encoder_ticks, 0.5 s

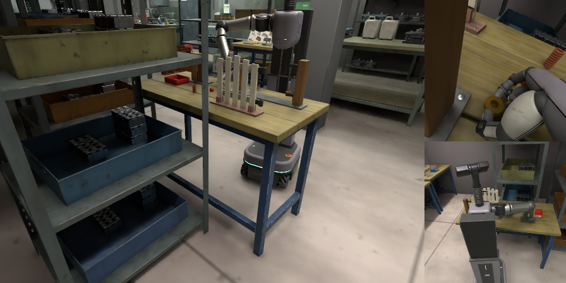R joints 75 78 59 114 -3 26 -48, 437 -232 805, 16 45 -88, 94 -34 0, 11, tips 15 23 91, 15 54 92, 6 38 53, -9 35 48. Torso joints 814. Base. Camera 1881 516 1273, -77 -45 -46, -51 86 1
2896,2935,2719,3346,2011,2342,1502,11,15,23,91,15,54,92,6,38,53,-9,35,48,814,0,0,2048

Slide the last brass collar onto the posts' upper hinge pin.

2918,2950,2711,3361,2040,2342,1471,8,14,24,90,15,51,91,6,37,56,-9,35,49,814,0,0,2048
